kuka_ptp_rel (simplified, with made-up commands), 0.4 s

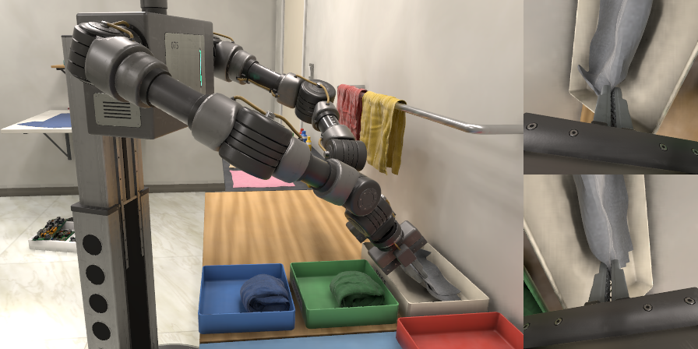R joints 69 15 -105 60 -22 -15 11, 722 -85 58, 57 33 -75, 69 31 66, 4. L joints 72 -5 -111 58 -55 -45 82, 664 46 58, 63 18 -75, -69 -30 -65, 3. Torso joints 816. Base. Camera 633 -1023 537, -27 92 -28, 96 29 1

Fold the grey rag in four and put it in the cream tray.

R: PTP_REL {A1 0.82, A2 -2.62, A3 0.35, A4 -4.66, A5 -8.20, A6 4.20, A7 1.91}
R: GRIP(0.0)
L: PTP_REL {A1 -0.61, A2 0.66, A3 2.72, A4 -1.81, A5 -0.59, A6 6.54, A7 -2.45}
L: GRIP(0.0)
